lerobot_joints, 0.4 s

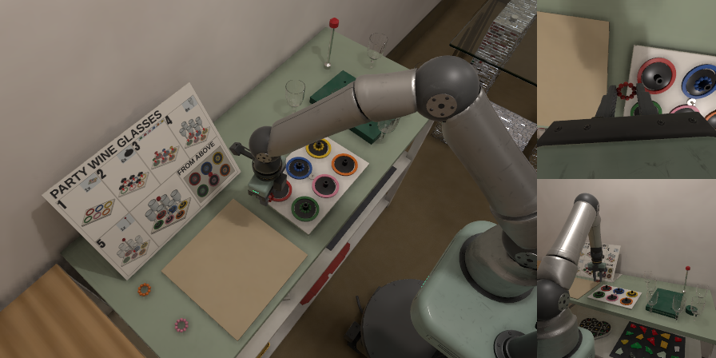R joints -8 42 16 94 -15 46 18, 567 185 73, 0 0 -100, 22 -98 0, 31. Torso joints 509. Camera 232 568 976, 35 -40 -85, -76 -65 -1
{"j1.pos": -8.4, "j2.pos": 41.7, "j3.pos": 15.5, "j4.pos": 94.1, "j5.pos": -14.6, "j6.pos": 46.1, "j7.pos": 17.6, "grip.pos": 28, "t1.pos": 509.4}

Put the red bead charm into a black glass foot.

{"j1.pos": -2.5, "j2.pos": 41.8, "j3.pos": 15.3, "j4.pos": 95.1, "j5.pos": -14.6, "j6.pos": 45.2, "j7.pos": 11.0, "grip.pos": 20, "t1.pos": 509.4}
